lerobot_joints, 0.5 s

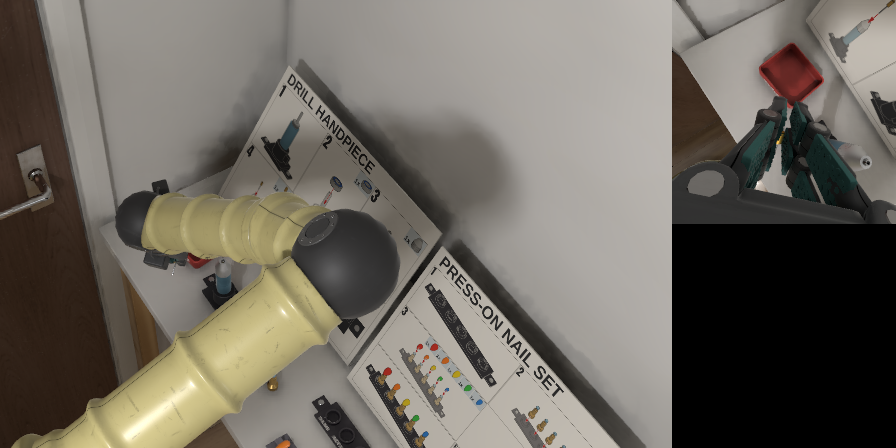R joints 119 23 46 122 64 44 -92, 673 13 105, 42 17 -89, 37 -93 0, 7. Torso joints 700. Camera -33 -706 1505, 52 31 -80, 58 -81 7
{"j1.pos": 118.8, "j2.pos": 22.6, "j3.pos": 46.4, "j4.pos": 122.0, "j5.pos": 63.9, "j6.pos": 43.8, "j7.pos": -91.8, "grip.pos": 6, "t1.pos": 700.2}

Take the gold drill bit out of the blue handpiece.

{"j1.pos": 110.8, "j2.pos": 16.6, "j3.pos": 49.3, "j4.pos": 107.0, "j5.pos": 100.9, "j6.pos": 52.2, "j7.pos": -109.7, "grip.pos": 0, "t1.pos": 700.8}
